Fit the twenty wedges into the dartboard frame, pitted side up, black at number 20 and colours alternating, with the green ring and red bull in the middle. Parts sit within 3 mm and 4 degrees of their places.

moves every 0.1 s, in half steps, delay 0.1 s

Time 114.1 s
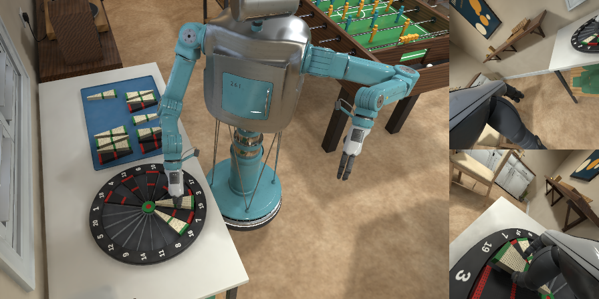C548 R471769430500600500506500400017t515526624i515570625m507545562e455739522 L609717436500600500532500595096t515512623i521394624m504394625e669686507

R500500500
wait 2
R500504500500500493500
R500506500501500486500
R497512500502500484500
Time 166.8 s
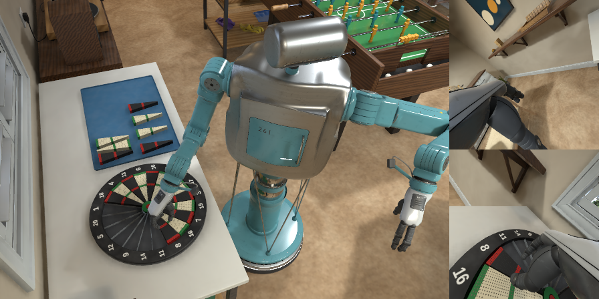C548 R458768409508599490424500435020t516522624i515572625m507543566e482747497 L634717376500600500530500595096t515512623i521394624m504394625e692686449

R421442603503466502500m499500505
R419446614503462502500
R423450617503462502500m500500502
R432458619502462501500e485442601
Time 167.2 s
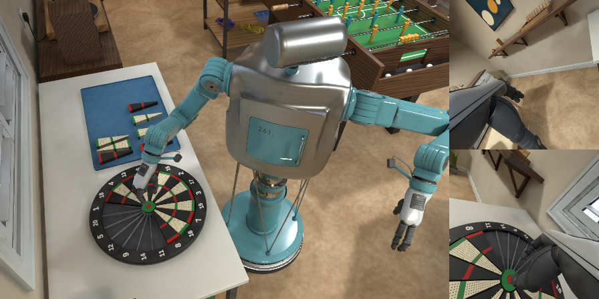C548 R443756430508600494441500419021t515521624i515572625m506543573e469738516 L634717376500600500530500595096t515512623i521394624m504394625e692686449

R439468619500462503500e506450586
R447480622502462504500e519456576
R453490627502462504500e525462563
R461500630502462504500
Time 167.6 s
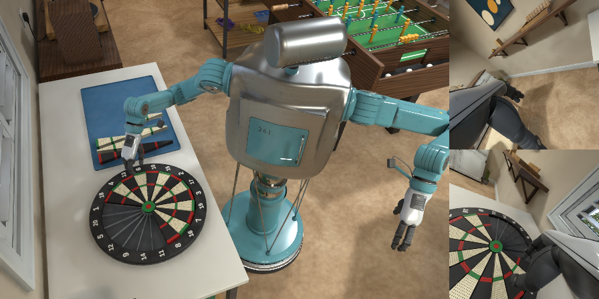C548 R431748455506600497466500406021t515521624i515572625m506543574e469727536 L634717376500600500530500595096t515512623i521394624m504394625e692686449

R470512632500462503500
R480524635502462501500
R490532639503462502500
R498542640502462504500
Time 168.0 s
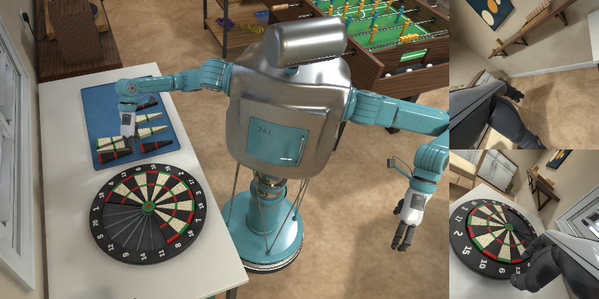C548 R424750483504600499494499400021t515521624i515572625m506543574e477721547 L634717376500600500530500595096t515512623i521394624m504394625e692686449

R506550641502462504500
R511558640502462501500
R514560632502464501500
R513562607502472501500
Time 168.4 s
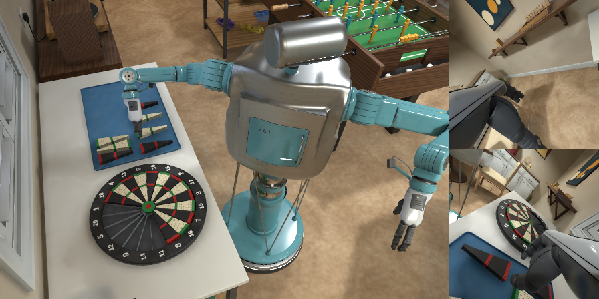C548 R425759512501600499521499402021t515521624i515572625m506543574e483716553 L634717376500600500530500595096t515512623i521394624m504394625e692686449

R509560576502480501500
R505554541503488500500
R503540512
R502522501
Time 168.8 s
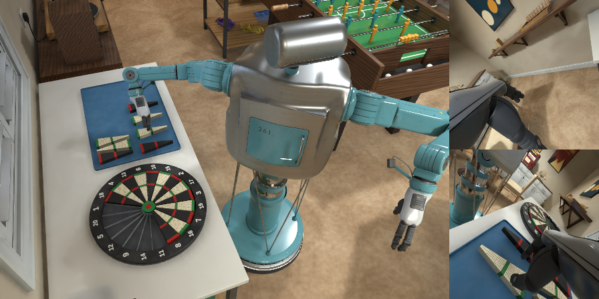C548 R426771529500600499536499407021t515521624i515572625m506543574e483715553 L634717376500600500530500595096t515512623i521394624m504394625e692686449

hold
hold
hold
hold
R500506503
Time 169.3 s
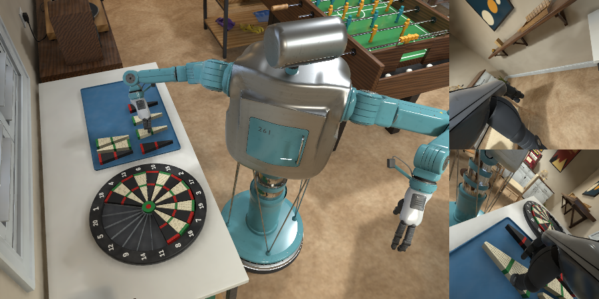C548 R426773529500600500537500407021t515521624i515572625m506543574e483716553 L634717376500600500530500595096t515512623i521394624m504394625e692686449

R499512504500498500500
R499520504
R499526502
R500518500
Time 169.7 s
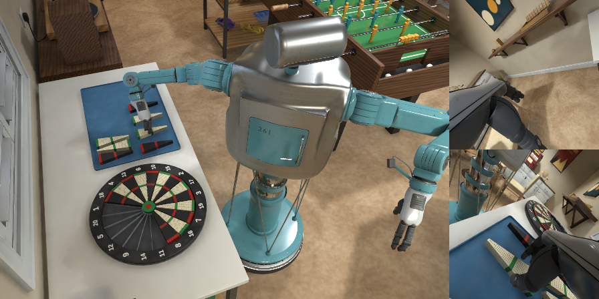C548 R426777530500600500537500407021t515521624i515572625m506543574e482716552 L634717376500600500530500595096t515512623i521394624m504394625e692686449

hold
R500500500
hold
Rt500502501i500497500
R500502500t500504501i500495500
Rt500504500i500495500
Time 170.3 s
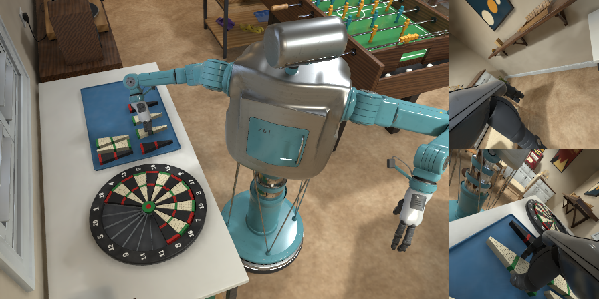C548 R426778530500600500538500407020t515522624i515571625m506543574e482717552 L634717376500600500530500595096t515512623i521394624m504394625e692686449

R500502500t500506500i500495500
Rt500504499i500497499
Rt500507498i501493498m500500498
Rt500510498i501491498m500500497
Ri501491498m500500497
Rm500500497
Ri501491498m500500497
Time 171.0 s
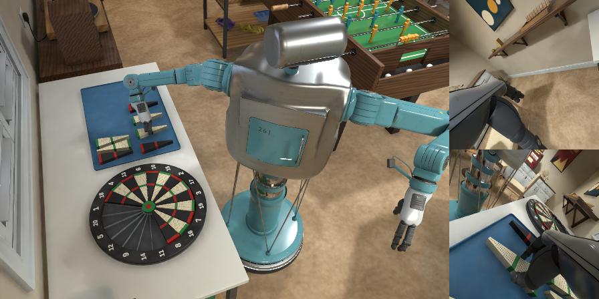C548 R426778530500600500537500407016t515525624i516568625m506543571e482717551 L634717376500600500530500595096t515512623i521394624m504394625e692686449

R500498500m500500497
R500486500
R500468497t501509498m500500497
R499442482500502500500
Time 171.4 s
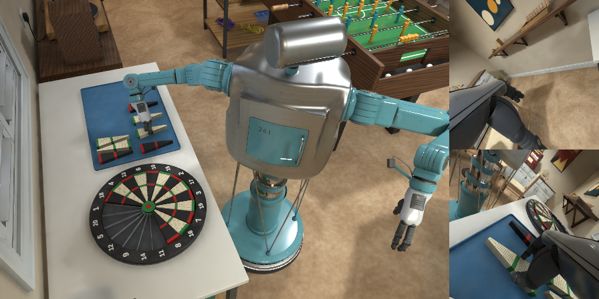C548 R426777530500600500538500407016t515525625i516568625m506543568e482717552 L634717376500600500530500595096t515512623i521394624m504394625e692686449

R497426460500504500500m500500497
R491444421500508500500
R487472386500510500500
R485492365498512499500m500501499
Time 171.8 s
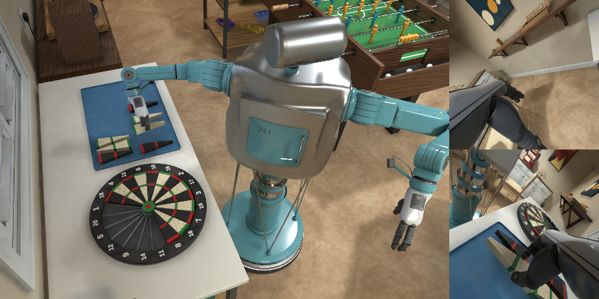C548 R425765521499600500534500406016t515525625i516568625m506543564e482715553 L634717376500600500530500595096t515512623i521394624m504394625e692686449

R484498359498512499500
R484500359498512499500
R484500359500512500500
R484500359499514502500
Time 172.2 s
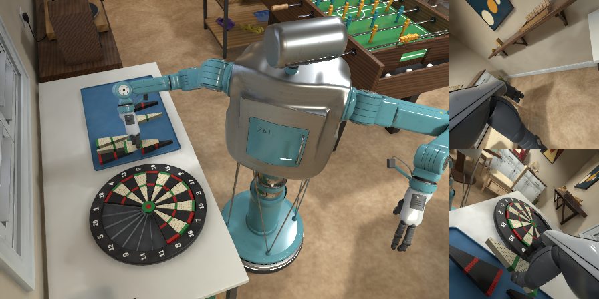C548 R422764492500600501526500404016t515525625i516568625m506544563e475721545 L634717376500600500530500595096t515512623i521394624m504394625e692686449

R483500361499514502500
R484500359497512500500
R484500359497512500500e444516421
R483500361499514502500e447512414
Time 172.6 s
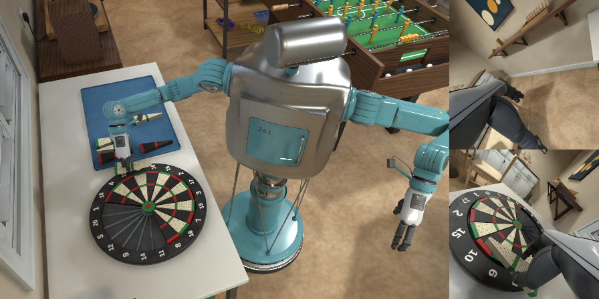C548 R418764463500600501517500402016t515525625i516568625m506544563e463724533 L634717376500600500530500595096t515512623i521394624m504394625e692686449

R484500364499514502500e449506410
R484506377499512502500e460504413
R488516399499510502500
R492526437
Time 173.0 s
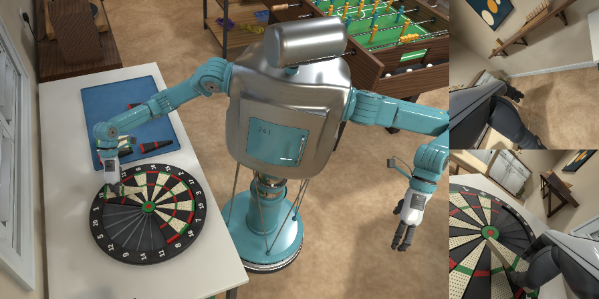C548 R415764435500600501508501400016t515525625i516568625m506544563e452726515 L634717376500600500530500595096t515512623i521394624m504394625e692686449

R497530473
R499522494
hold
hold
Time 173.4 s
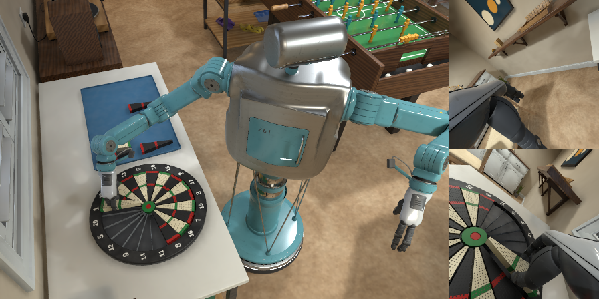C548 R414769427500600500506500400016t515525625i516568625m506544563e451727508 L634717376500600500530500595096t515512623i521394624m504394625e692686449

hold
hold
R500502500498502509500
R500506500498504516500
R503514500499502519500
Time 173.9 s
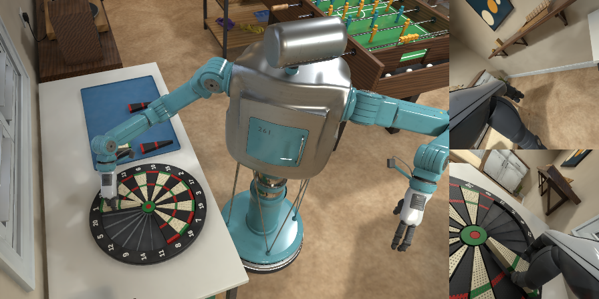C548 R414770426497600500505500400016t515525625i516568625m506544563e451728508 L634717376500600500530500595096t515512623i521394624m504394625e692686449

R504518501499500514500
R504518501500500510500
R504514501
R504508501500500500500
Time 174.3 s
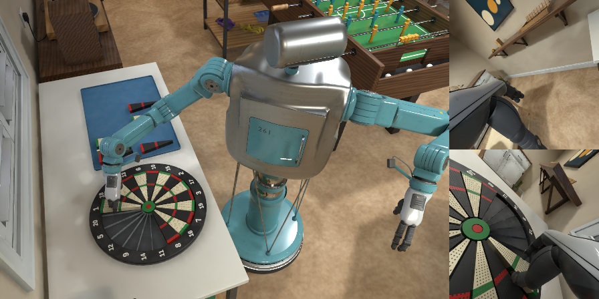C548 R414773427487599499504500400016t515525625i516568625m506544563e454730511 L634717376500600500530500595096t515512623i521394624m504394625e692686449

R503502500
hold
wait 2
R500502500t501505499i500495499
R500504500t500499500i500499500
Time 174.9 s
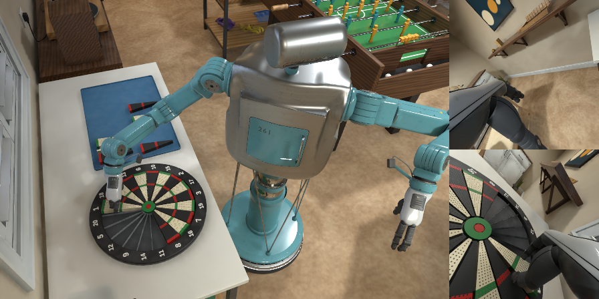C548 R414774427487599500504500400016t515525624i515568625m506544563e455730511 L634717376500600500530500595096t515512623i521394624m504394625e692686449

Ri500501500
Rt500498500i500502500
Rt500497500i500502500
R499500502i500502500
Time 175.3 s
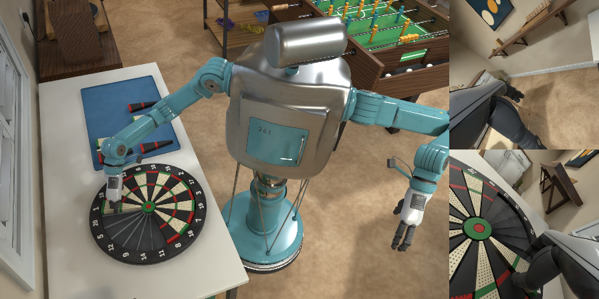C548 R414774426487599499504500400018t515524624i515571626m506544563e455730511 L634717376500600500530500595096t515512623i521394624m504394625e692686449

R499488502t500496500
R498474506500504500500i501500500
R498462533498520499500m500499504
R496460569500538497500i500500499m500499507
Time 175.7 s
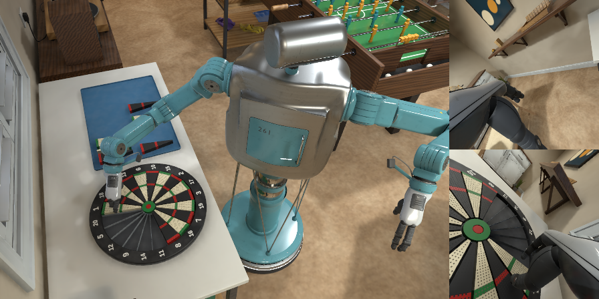C548 R414771427487599500503500400022t515521624i515573626m506544563e454729511 L634717376500600500530500595096t515512623i521394624m504394625e692686449

R497474605500558497500t501500500i499500500m500499507e561516572
R495490625500570497500m500500506e585526573
R495500635500576497500m500500504e599526565
R494500637500576497500e598520552
